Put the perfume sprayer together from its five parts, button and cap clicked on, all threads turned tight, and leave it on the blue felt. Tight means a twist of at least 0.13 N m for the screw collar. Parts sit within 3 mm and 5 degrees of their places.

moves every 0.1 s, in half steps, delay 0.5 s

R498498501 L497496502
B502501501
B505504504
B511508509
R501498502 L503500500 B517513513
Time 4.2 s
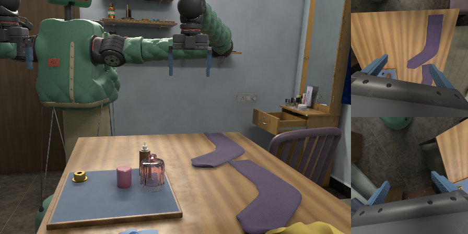C513 R364519490500600500600500494110e241481516 L511521488500600500600500494110e553493605

B523517517
B526521520
B530524524
B533526526
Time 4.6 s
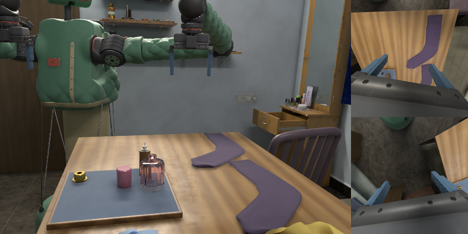C513 R366519489500600500600500495110e243481514 L513521488500600500600500495110e553493605

B536528528
B537529529
B538530530
B537529529
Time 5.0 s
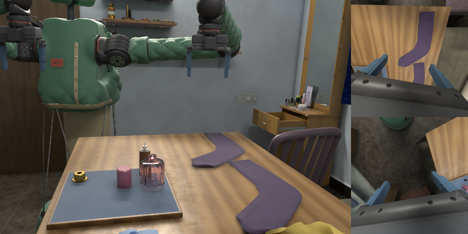C513 R382519479500600500600500500110e256481500 L529522486500600500600500500110e561493605

B536528527
B534526526
B531524524
B527521521
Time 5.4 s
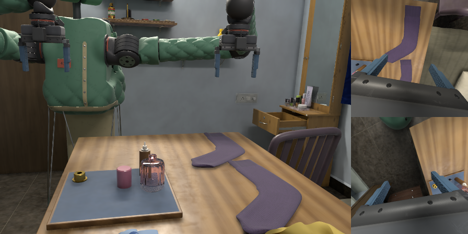C513 R406519467500600500600500508110e278481478 L552521485500600500600500508110e575493606

B522517517
B517513513
B511509509
B505504504
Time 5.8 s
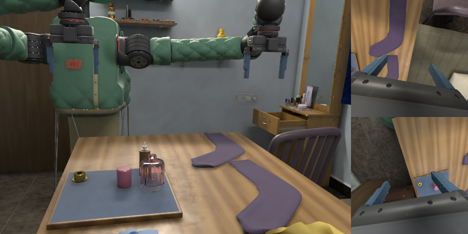C513 R430519456500600500599500515110e302481457 L575521485500600500599500516110e588493608

hold
hold
hold
hold
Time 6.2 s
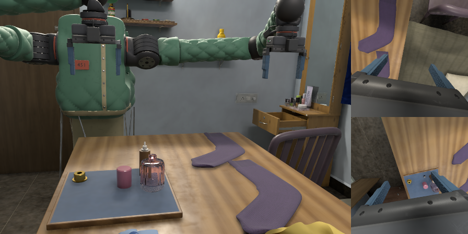C513 R445519450499600500598501520110e319481444 L588521486500600500598500520110e597493610

R503500498500500500460 L490502490502498503473
R506500495500502500460 L472504478505494506500
R513504488500504500460 L446508457510490510500
R521508482500506500460 L428514439515484514500
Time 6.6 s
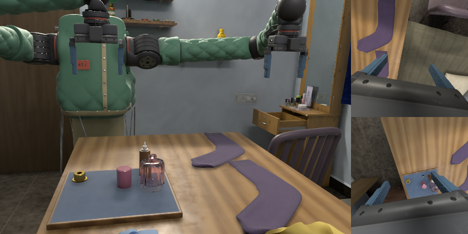C513 R446519450500600500598500520110e321481442 L589521487500600500598500520110e598493610

R531514475500508500462 L410522422521478522500e488428382
R536520468500510500500 L401528416524474527500
R544526465499510498500 L399530416530470530500
R547528463499510498500 L400532417531468532500
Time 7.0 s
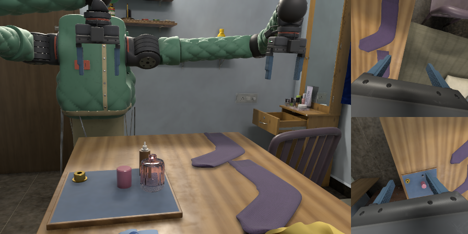C513 R448519449499600500598501519072e322481442 L586522484497600502597502523084e598491608

R550532463499510498500 L399532416530466535500e467478363
R550534463499512498500 L399532416530466535500e462490364
R550538463499512498500 L397534414530466535500e459504366
R547540463500512500500 L397536414532466534500e457520373
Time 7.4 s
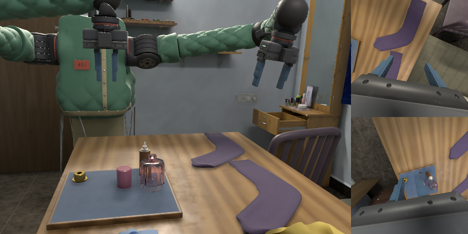C513 R455523443499600501599501513028e329482441 L568528467480597516591512539083e597479587

R544542465500512500500 L399534416531466532500e456534379
R541544468497512500500 L399536416530466535500e455546384
R536544471497512500500 L400538414530466535500e452554391
R532540476499510498500 L401540416530466535500e453566398
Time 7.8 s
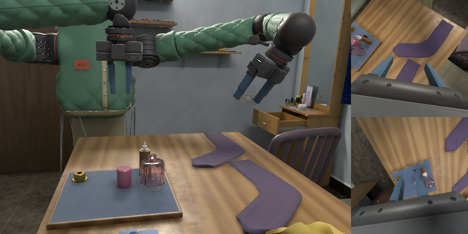C513 R466531435500600500600500505028e338486440 L548535449452583529575521563083e591473562

R521534482499510498500 L414536427526470528500e464592420
R513528491499508498500 L427532437523474525500e474616444
R511524495500508500500e518516501 L437530447519476523500e477630455
R508524494500506500500e523522501 L434538447519476523500e471636457
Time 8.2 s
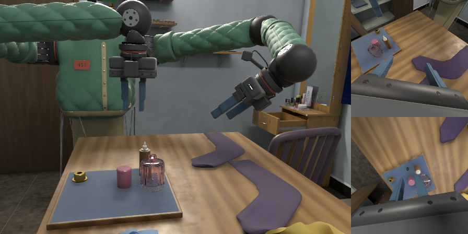C513 R475540428499600500600501497028e348490439 L528544431428562531552519583083e583478540

R506528495500508500500 L434544447519476523500e464634457
R502526496 L442546458516482518500e463614463
R500518500499504498500 L456538473512486513500e468588474
R498512504 L472528488506492508500e475564483
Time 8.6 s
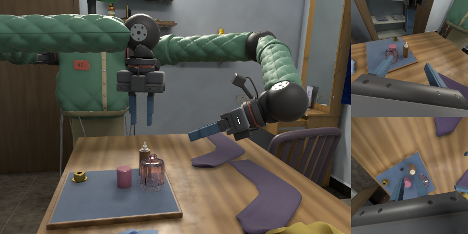C513 R480548424500600500600500491028e354494439 L511551416412541525532510594083e577493525

R498504504 L486516498e479544485
L494506502500498500500e485530489
L497500502e487516489
hold
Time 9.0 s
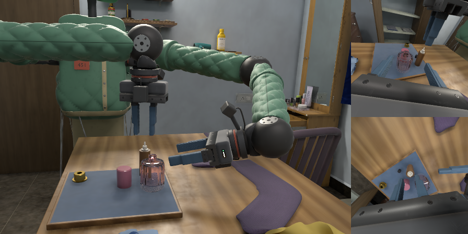C513 R481553422500600500599501486028e355497439 L499561405405525517518501598083e573516520

hold
hold
R497498502
R497496502
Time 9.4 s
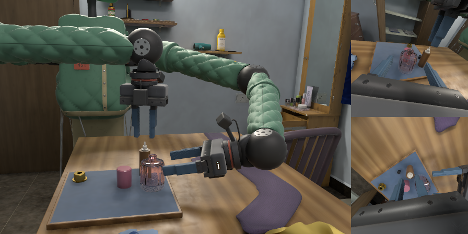C513 R481555423500600500599500486028e355498439 L497565405404523515515500599083e571524519

R495496504 L497494502
hold
L497494502
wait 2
R498502501 L490500503
R500508500 L478506504e482530486
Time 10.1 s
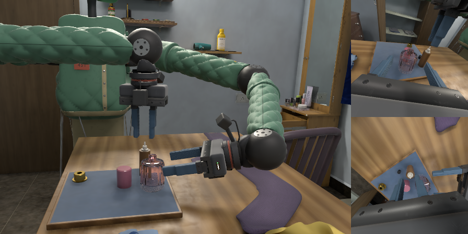C513 R481555423500600500599500486028e355498439 L496565405404523515515500599083e571524519

R500518500 L462510506e478544484
R500524497 L453512507e477550485
R500522500 L459508508498500501500e479544488
R498514501 L472504506e482536489
R498506504 L484498505e483530490
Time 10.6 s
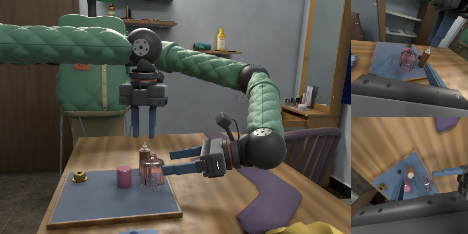C513 R481555423500600500599500486028e355498439 L496564405404523514515500599083e571524520

R497504502 Le483530490
R498500501 L494496502
hold
hold
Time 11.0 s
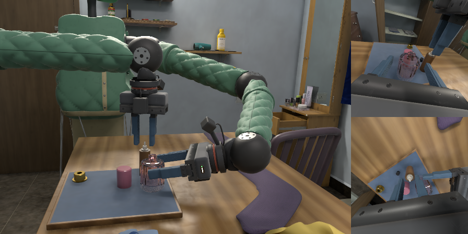C513 R481560422500600500599500486028e356501439 L488567405404522515515500599083e570531520

R497496502500500500479 L500496503500500500460
L500496503500500500460
L498496501500500500460
L498498501500500500460
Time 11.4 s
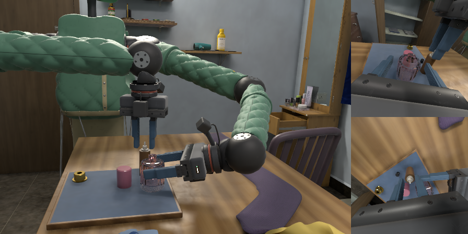C513 R481562423500600500599500486028e356501439 L486568406404522514515500599083e569535520

L498498501500500500490
L498498501499500498490
L497498502499500498490
hold
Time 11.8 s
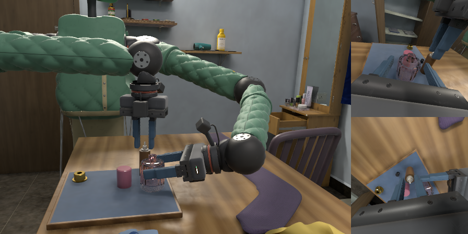C513 R481562422500600500599500486014e356501439 L486568406404522514515500599069e569535520

hold
hold
hold
R498480501
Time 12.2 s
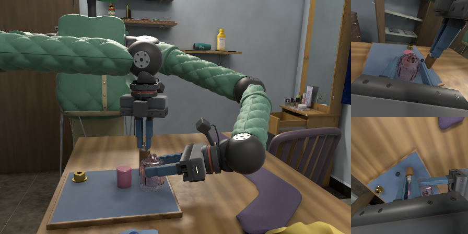C513 R481562423500600500599500486010e356501439 L486568406404522515515500599055e569535520

R498458501
R500428503
R498412501
R499416498
R501428492
R511444465 L498498501
R523460436
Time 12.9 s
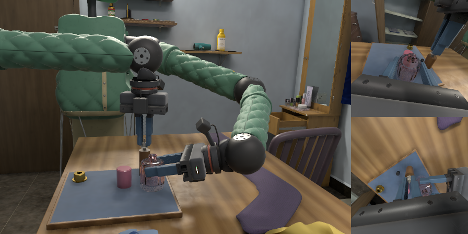C513 R481558422500600500599500486010e356500439 L486568406404522515515500599055e569535520

R527480426500502500500
R523496433
R513510461
R504514482
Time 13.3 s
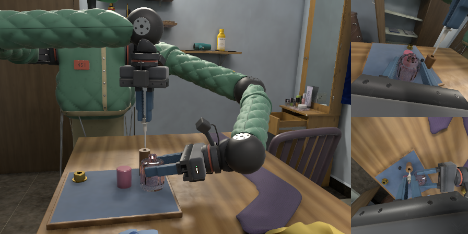C513 R482542422500600500599500486010e356492440 L486568406404522514515500599055e569535520

R499510496
hold
hold
hold
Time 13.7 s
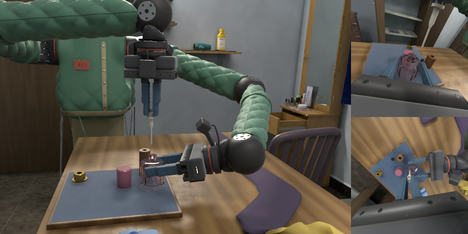C513 R487538408500600501599500485010e364490441 L486568406404522515515500599055e569535520

hold
hold
hold
hold
R497502502
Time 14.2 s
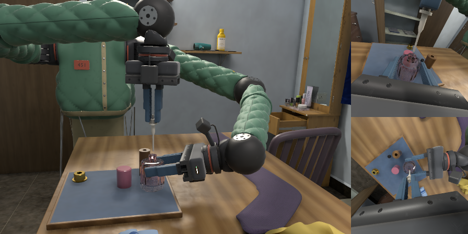C513 R488540406500600500599500485010e366491441 L486568406404522515515500599055e569535520

R497510502
R497524502
R497536502
R498548501
R498552501
R500548503
R498542504
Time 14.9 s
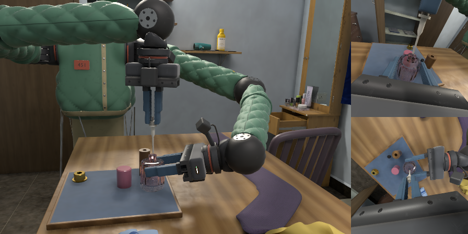C513 R488542406500600500599500485010e366491441 L486568406404522514515500599055e569535520

R498530501
R497518500500500500511
R498506501
hold
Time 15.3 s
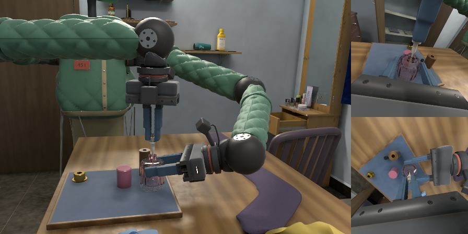C513 R488552406500600500599500485010e366496440 L486568406404522515515500599055e569535520

hold
hold
hold
R496480501500500500523
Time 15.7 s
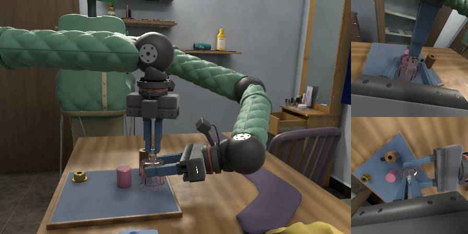C513 R488558406500600500599500485013e366500440 L486568406404522515515500599055e569535520

R490464503500498500500
R466458508500490500500
R438468513500480500500
R410492516499470498500
R397518518500464500500
R391538520500462500500
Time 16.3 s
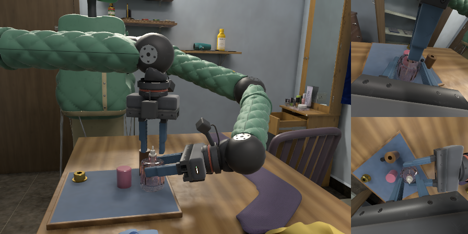C513 R488558406500600500599500485042e366500440 L486568406404522515515500599055e569535520

R394546521500462500500
R400552519501462502500
R404556518501462502500
R422552515502468499500
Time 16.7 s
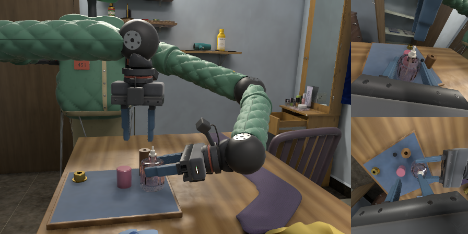C513 R477552408500600500600500498044e354497439 L486568406404522515515500599055e569535520

R439544512502478499500
R464534509501488502500e481520504
R484524505e498514501
R494510502e509508499
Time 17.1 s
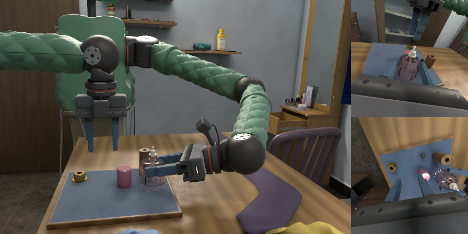C513 R456562411500600499597500525044e332502439 L486568406404522514515500599055e569535520

R496502501500500500500
hold
hold
R500506503
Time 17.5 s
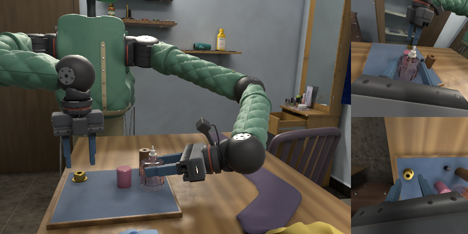C513 R443572413500600500591500541044e320507441 L486568406404522514515500599055e569535520

R500516503
R498524501
R497522500
R497514502
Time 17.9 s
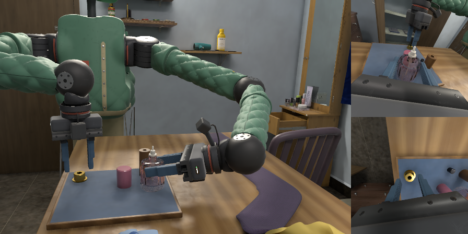C513 R442573413500600500591500541044e319507441 L486568406404522514515500599055e569536520

R497506502
R498502501
R498500501500500500460
R498498501500500500460
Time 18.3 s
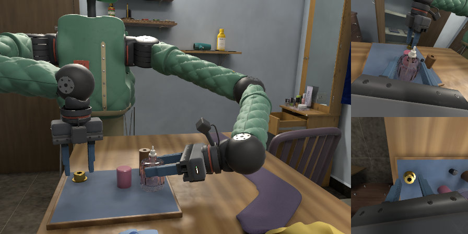C513 R443576413500600500591500541044e320509441 L486568406404522514515500599055e569536520

R498496501499500498460
R498496501499500498474
hold
hold
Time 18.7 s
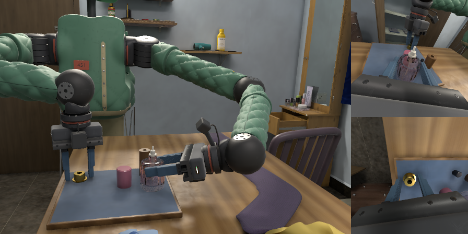C513 R442579413500600500591500541044e320510441 L486568406404522514515500599055e569536520

hold
hold
R501486502
R510470500
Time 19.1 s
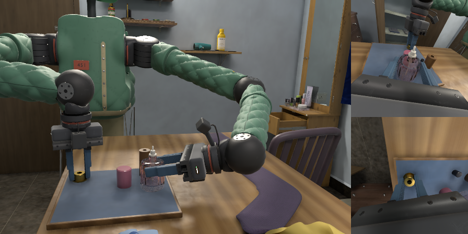C513 R443579413500600500591500541026e319510441 L486568406404522514515500599055e569536520

R534450495500494500500
R560438491500486500500
R581430488500478500500
R587430486500470500500
R588434485500468500500
R590436484499466498500
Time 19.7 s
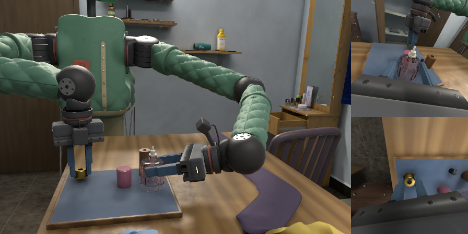C513 R444576413500600500591500542026e320509441 L486568406404522514515500599055e569536520

R594442486499466498500
R591448485499466498500
R582462487498466501500
R569480489500468500500
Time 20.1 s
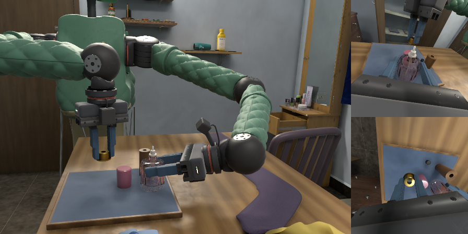C513 R460562410500600500582500557026e335503439 L486568406404522514515500599055e569536520

R542508494499476498500
R520528497499484498500
R504532499
R501522502
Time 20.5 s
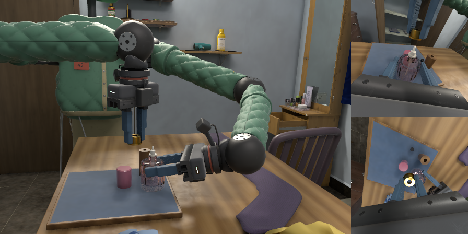C513 R480552407500600501566500575026e354498439 L486568406404522514515500599055e569536520

R497510502
hold
hold
R498496501
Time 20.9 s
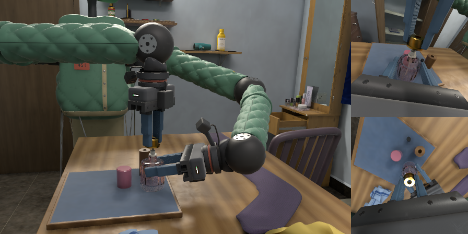C513 R488554405500600500554500584026e365498440 L486568406404522515515500599055e569535520

hold
R498500501
R497502502
R497504502
R497504502
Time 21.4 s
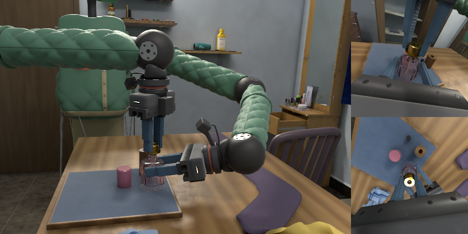C513 R488557405500600500554500584026e366500440 L486568406404522514515500599055e569535520

R498504501
R498504501
R497504502
R497502502
hold
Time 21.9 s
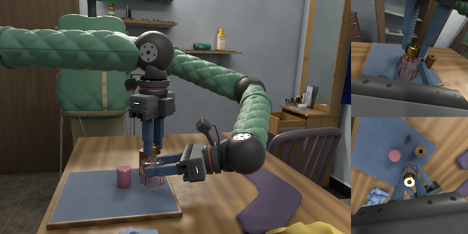C513 R488558405500600500554500584026e366500440 L486568406404522514515500599055e569535520

hold
R497498502
R497496502
R497494502
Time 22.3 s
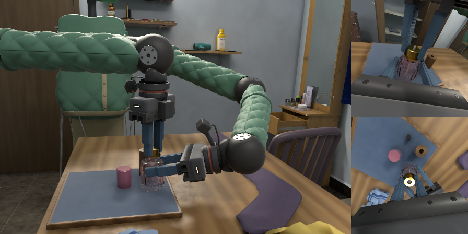C513 R488559405500600500554500584026e366501440 L486568406404522514515500599055e569535520

hold
R498496501
R498500501
hold
R497502502
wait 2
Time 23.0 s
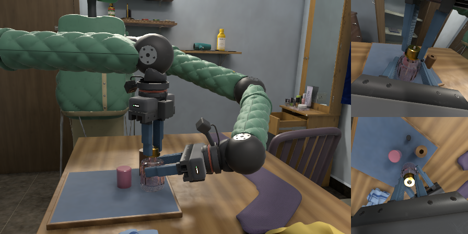C513 R488559405500600500554500584026e366501440 L486568406404522515515500599055e569535520

R497498502
R498496501
R498494501
hold
R497496502
R498500504
hold
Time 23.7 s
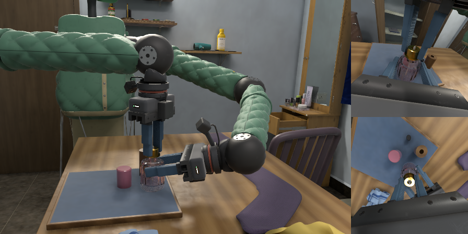C513 R488559405500600500554500584026e366501440 L486568406404522514515500599055e569535520

R498500501
hold
hold
hold
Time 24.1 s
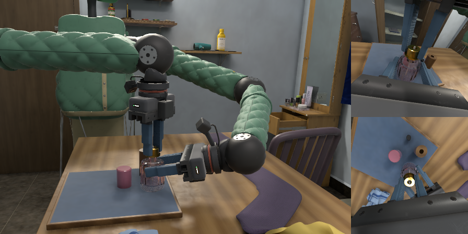C513 R488559405500600500554500584026e366501440 L486568406404522514515500599055e569535520

R497502502
R497504502500506500500
R497504502500540500500
R498500501500580500500
R498498501500606500500
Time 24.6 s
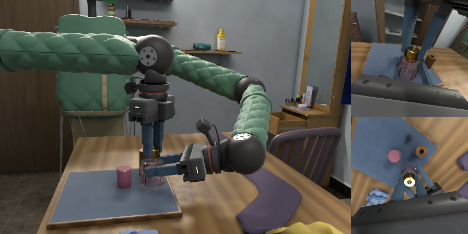C513 R488560405500600500554500584026e366501440 L486568406404522514515500599055e569535520

R498498501500612500500
R498498501499614498500
R498498501499614498500
R498498501500616500500
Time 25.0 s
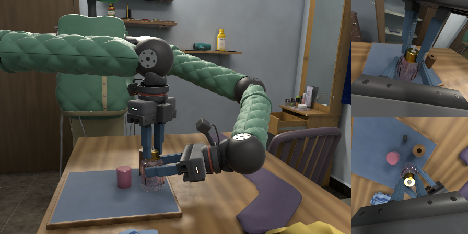C513 R488561405500600500568500573026e366502440 L486568406404522515515500599055e569535520

R498498501500616500500
R498498501500614500500
R497498502499614498500e511504502
R497498502500616500500
